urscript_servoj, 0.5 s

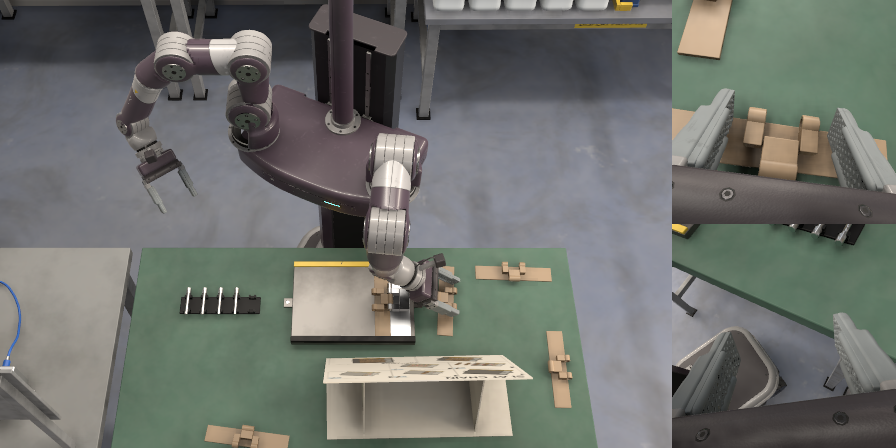R joints 65 -7 84 76 -138 -68 -157, 269 -307 116, 37 67 -64, 88 -48 0, 77. L joints 19 37 48 117 -106 53 27, 180 410 27, -27 72 -64, 94 34 -1, 77. Torso joints 754. Base. Camera 1042 543 1775, -46 -24 -86, -43 90 -2
servoj([1.1325, -0.1227, 1.4701, 1.3295, -2.4072, -1.1895, -2.7452]) # right
rq_move(47) # right
servoj([0.3284, 0.6447, 0.8325, 2.0464, -1.8518, 0.9252, 0.4788]) # left
rq_move(46) # left
set_torso([0.754])
set_base([0.000, 0.000, 0.0000])

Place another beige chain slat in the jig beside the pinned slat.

servoj([0.3250, 0.6609, 0.8363, 2.0301, -1.8457, 0.9221, 0.4851]) # left
rq_move(133) # left
set_base([0.000, 0.000, -0.0005])
